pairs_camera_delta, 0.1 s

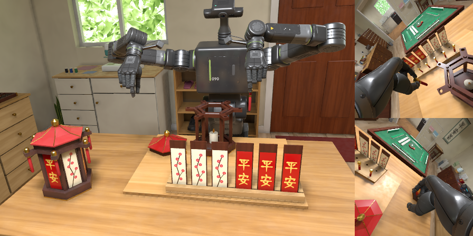R -162 -100 1093, 4 95 31, -20 31 -93, 19, tips 15 23 124, 15 71 126, 7 43 74, -10 40 66, -22 39 60. L 271 -111 1053, 5 95 31, 20 -31 93, 4, tips 16 -33 124, 16 -59 126, 7 -45 63, -10 -42 56, -22 -41 51. Base. Camera 589, -6 -93 -37

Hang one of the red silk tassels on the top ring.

R: position x=+0 y=+0 z=+0 rotation rx=-0.1 ry=+0.0 rz=+0.0 grip=-1 thumb thumb_x=+0 thumb_y=+0 thumb_z=+0 index index_x=-1 index_y=-1 index_z=+0 middle middle_x=+0 middle_y=+0 middle_z=+0 ring ring_x=+0 ring_y=+0 ring_z=+0 little little_x=+0 little_y=+0 little_z=+0 | L: position x=-23 y=-31 z=+41 rotation rx=+0.3 ry=+0.1 rz=-0.1 grip=-4 thumb thumb_x=+1 thumb_y=-10 thumb_z=-3 index index_x=+2 index_y=+10 index_z=-3 middle middle_x=+0 middle_y=+0 middle_z=+0 ring ring_x=+0 ring_y=-2 ring_z=-1 little little_x=+0 little_y=+0 little_z=+0 | base forward=+0 left=+0 turn_left=+0.0
